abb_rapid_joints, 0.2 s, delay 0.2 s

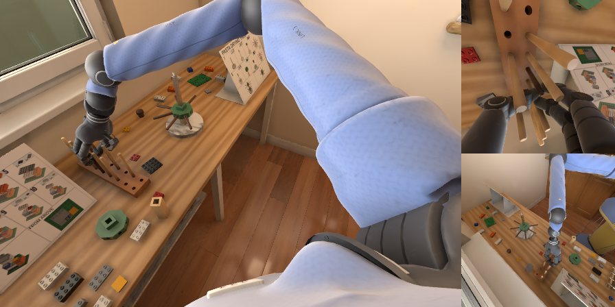R joints 99 14 -109 97 -42 5 49, 759 239 122, 7 51 -86, -61 71 37, 0, tips 0 -10 176, 15 14 179, -15 3 175. Torso joints 587. Base. Camera 128 -34 689, 59 -26 -76, -40 -91 0
MoveAbsJ [98.7,14.1,-108.5,97.3,-41.8,4.7,49.4], vmax, fine, tool0;
g_MoveTo 0.0;
Set_thumb [0.0,-9.7,176.0];
Set_index [15.2,14.2,179.0];
Set_middle [-15.2,2.9,174.6];
Set_torso [586.9];
Set_base [0.0,0.0,0.0];

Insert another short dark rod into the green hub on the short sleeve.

MoveAbsJ [102.7,14.7,-106.3,98.5,-44.3,7.8,51.9], vmax, fine, tool0;
Set_thumb [0.0,3.2,170.0];
Set_index [15.2,-2.3,172.8];
Set_middle [-15.2,-1.2,173.3];
